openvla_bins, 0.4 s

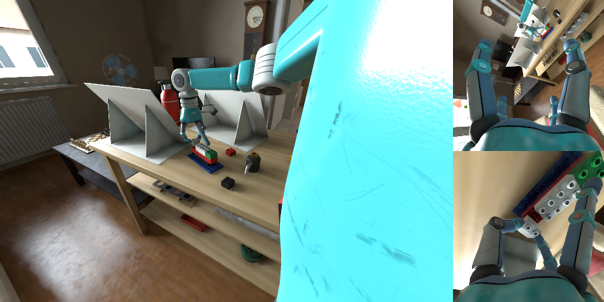R -127 -48 603, 4 89 46, -74 34 -59, 25, tips 0 -18 122, 92 0 112, 0 20 122, -98 0 107. L -454 34 -193, 37 -23 90, 87 44 -24, 126, tips 0 73 123, 73 0 123, 0 -73 123, -73 0 123. Base. Head -60 30. Camera 339, 0 -86 -50

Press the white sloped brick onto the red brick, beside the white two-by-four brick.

134 137 123 128 127 129 21 128 128 128 128 128 128 128 128 128 128 128 128 128 128 128 128 128 128 255 128 128 128 128 128 128 128 128 128 128 128 128 128 128 128 128 128
